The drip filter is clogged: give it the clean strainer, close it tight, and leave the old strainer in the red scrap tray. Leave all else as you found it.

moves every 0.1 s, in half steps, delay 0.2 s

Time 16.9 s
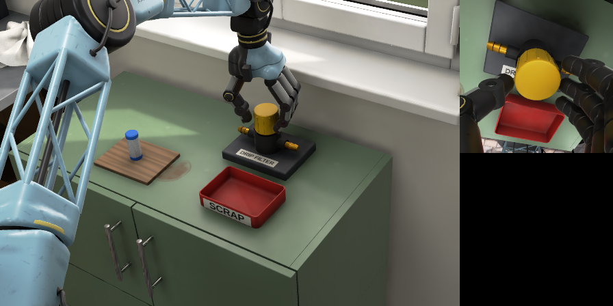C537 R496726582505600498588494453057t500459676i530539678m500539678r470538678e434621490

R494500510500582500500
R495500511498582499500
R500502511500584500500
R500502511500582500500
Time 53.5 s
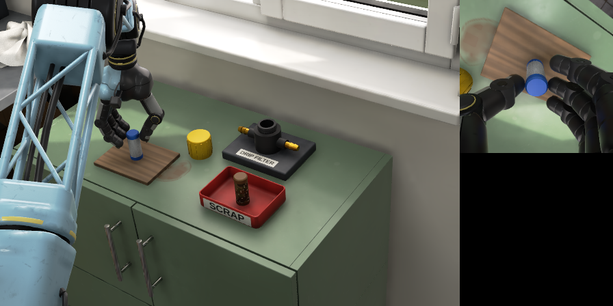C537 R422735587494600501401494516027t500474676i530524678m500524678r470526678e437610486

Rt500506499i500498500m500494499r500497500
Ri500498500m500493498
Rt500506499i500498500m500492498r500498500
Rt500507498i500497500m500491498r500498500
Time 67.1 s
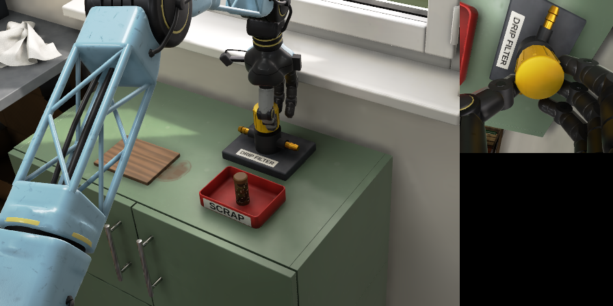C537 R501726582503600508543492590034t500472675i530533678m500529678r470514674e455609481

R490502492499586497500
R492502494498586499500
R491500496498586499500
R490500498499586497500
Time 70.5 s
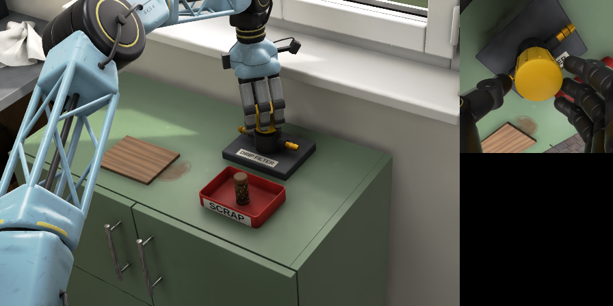C537 R493727583502600492528492404060t500457676i530541678m500540678r470537678e438626492

R506500492500414500500
R510498491500412500500
R511498494500412500500
R511500494502412501500
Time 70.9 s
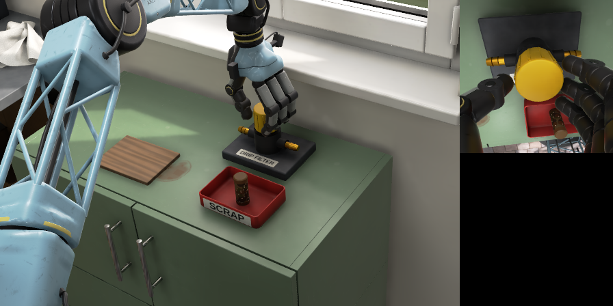C537 R495727581507600495579492440058t500458676i530540678m500540678r470538678e440618489

R510500496503412499500
R512498496504412495500
R512498498508410492500
R511500500510410487500
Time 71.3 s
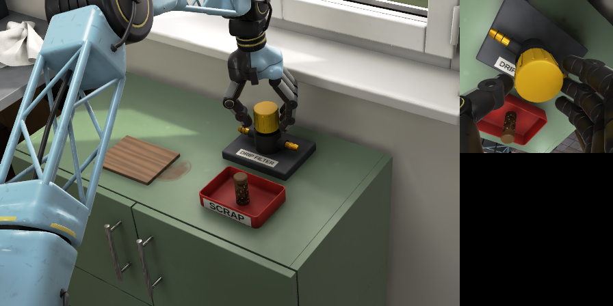C537 R497727580509600501600491501058t500458676i530540678m500540678r470539678e444611485

R510500502511412485500
R507500503507410483500
R507498503502408484500
R508496508497408486500
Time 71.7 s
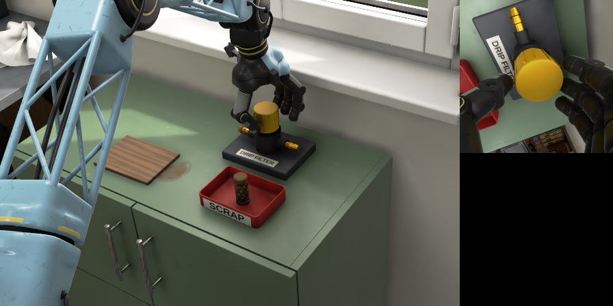C537 R500727581513598516571479568058t500459676i530540678m500540678r470539678e451601478

R507498509492408488500
R504500510492408488500
R502498512492408488500
R499496513492408488500
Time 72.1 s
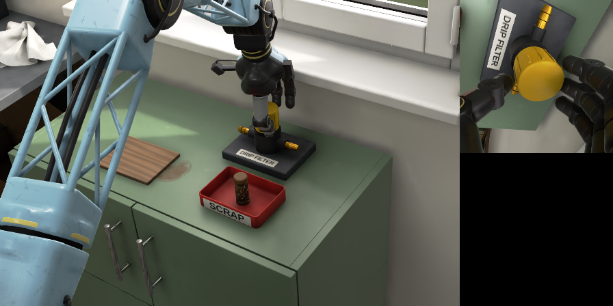C537 R501726583511597521517477596058t500459676i530540678m500540678r470539678e460600474

R499500513489410491500
R497500512488412493500
R496500509486416496500
R494500510485418500500
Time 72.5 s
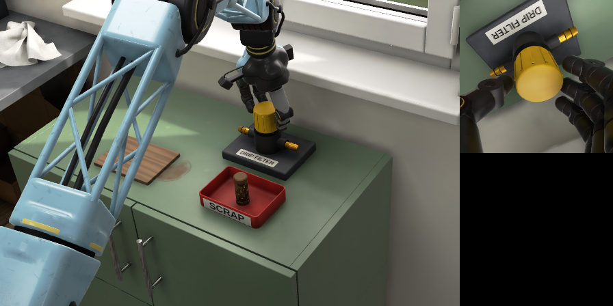C537 R500726586505598520444487582058t500459676i530540678m500540678r470539678e473606473

R494502510483418504500
R494504508483418504500
R491502505485416505500
R490502504489426506500
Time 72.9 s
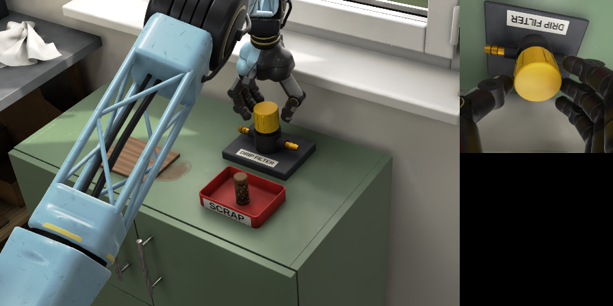C537 R499726587496600508406494535058t500459676i530540678m500540678r470539678e479619476

R492502503494444504500
R496502500497466501500
hold
hold
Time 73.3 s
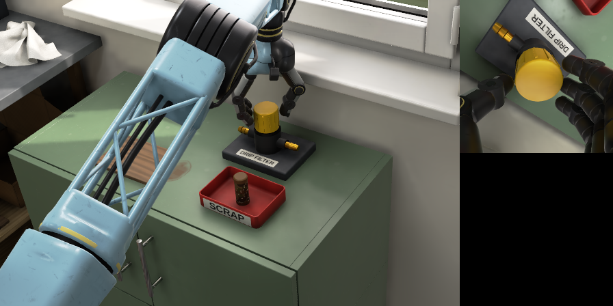C537 R497726588492600499401492487058t500459676i530540678m500540678r470539678e479629479

hold
hold
Rt500504500i500496500m500496500r500496500
R500500500500502500500t500507500i500492500m500493500r500493500
Rt500510500i500490500m500490500r500490500
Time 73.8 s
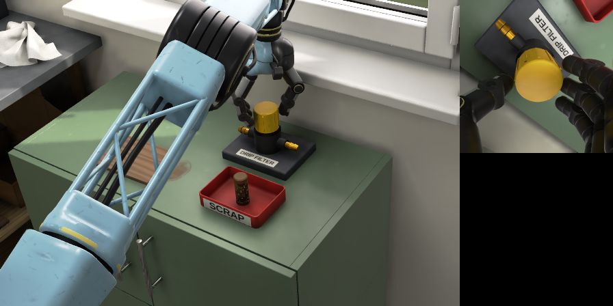C537 R497726588492600498402492484058t500459676i530540678m500540678r470539678e479629480

Rt500511500i500489500m500489500r500489500
Rt500512500i500493500m500498500r500488500
Rt500501500i500499500m500499500r500493500
Rt500510497i500493498m500493498r500498499
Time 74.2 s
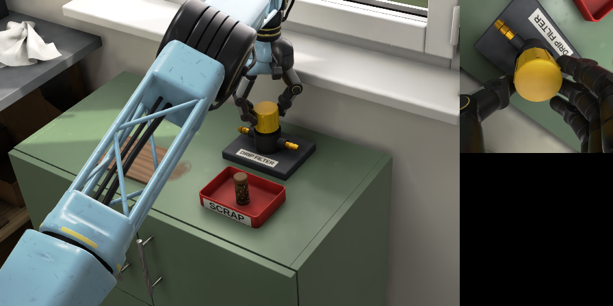C537 R497726588492600498401492485042t500466676i530531679m500532678r470529678e479629480

Rt500519493i500487496m500486496r500496497
Rt500528489i500483495m500482495r500491496
Ri500483495r500492497
Ri500481494m500481495r500494498
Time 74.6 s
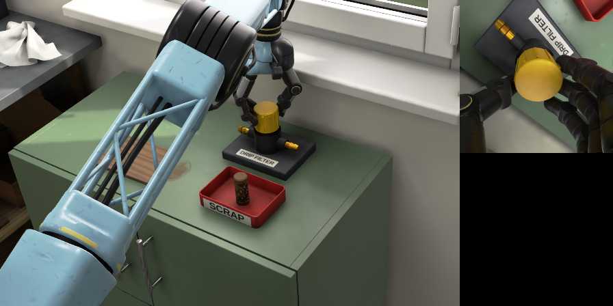C537 R497726588492600498401492485040t500469676i530531679m500532678r470520676e479629480

R500498500500504500500
R501498498500518500500
R503498497500536500500i500481495
R508498497501560498500
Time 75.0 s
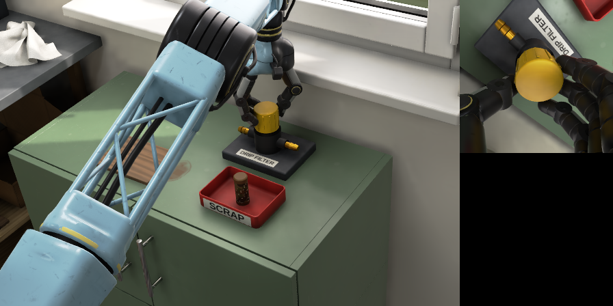C537 R497727588492600498401492487039t500470675i530531678m500532678r470513674e479629480

R509498495501580498500
R509498493500588500500
R508498492500590500500
R506498492499592497500
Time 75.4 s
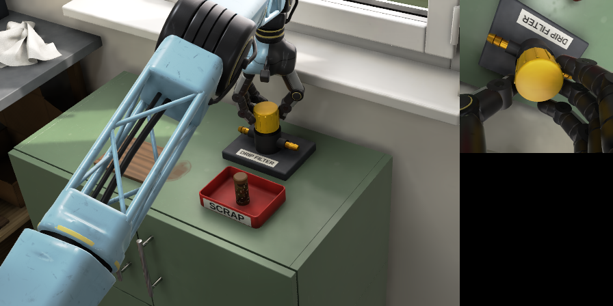C537 R499727588492600502404492527039t500470675i530531678m500531678r470513674e479625478

R504498491499590497500
R502498490500590500500
R500498489500590500500
R498498488499590497500
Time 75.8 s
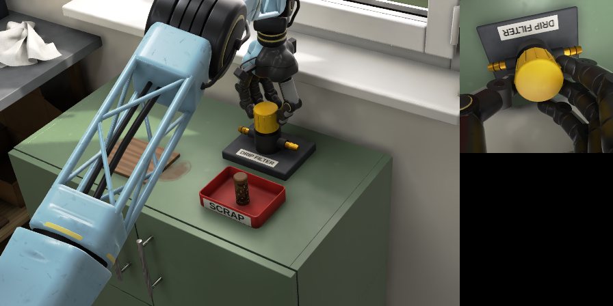C537 R501727586495600507448492585039t500470675i530531678m500531678r470513674e475616477

R496498488499590497500
R496498490499590497500
R493500491498590499500
R492498492498590499500
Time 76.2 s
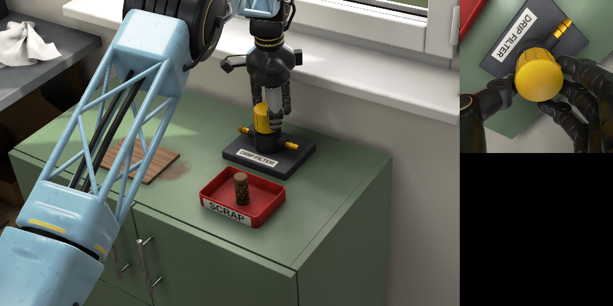C537 R501727583500600509512491599039t500470675i530531678m500531678r470513674e467610477

R490498492498590499500
R490498494498590499500
R489498495498590499500
R488498497498590499500
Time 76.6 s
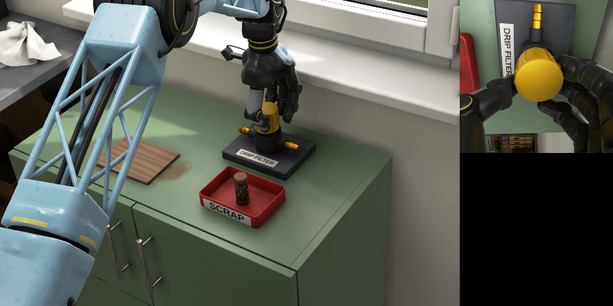C537 R500727581505600507564492576039t500470675i530531678m500531678r470513674e460608479

R487498499498590499500
R488498502498590499500
R488498504498590499500
R489498506498590499500
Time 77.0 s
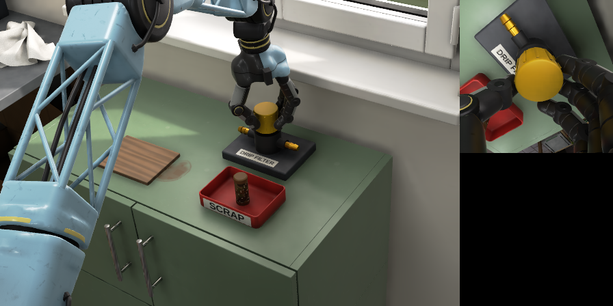C537 R498727580508600502598492520039t500470675i530531678m500531678r470513674e451609482

R491498507500590500500
R492498510500590500500
R494498510500590500500
R495498511500590500500
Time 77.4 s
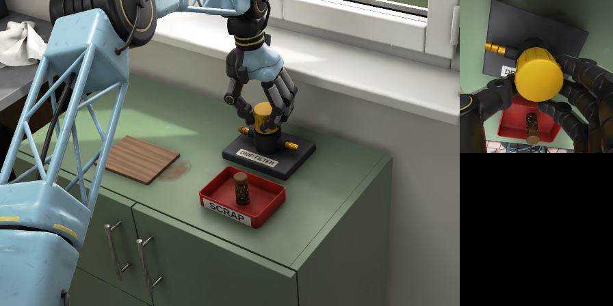C537 R495727581507600496585492448039t500470675i530531678m500531678r470513674e443616487

R497498512500590500500
R499498513500588500500e483548519
R500498511500576500500e475548520
R501498507500556500500e484534513
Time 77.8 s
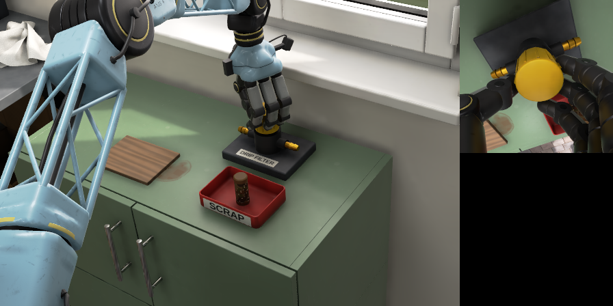C537 R494727583504600493542492410039t500470675i530531679m500531678r470513674e442622490

R500498504500532500500
R502498501500512500500
hold
hold
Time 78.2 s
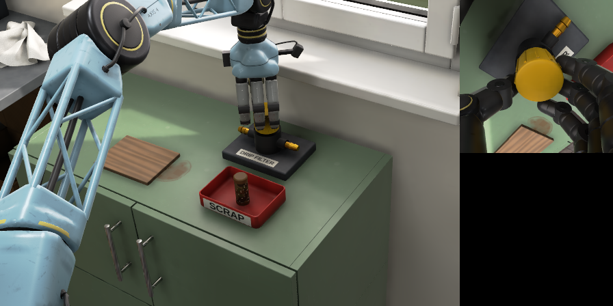C537 R493727585500600491501491400039t500470675i530531679m500532678r470513674e439630493

hold
hold
R501496498
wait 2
Rt500517495i500487497m500488497
R501496498502498501500t500504499i500497499m500497499
Rt500499500i500501500m500501500r500501500
hold
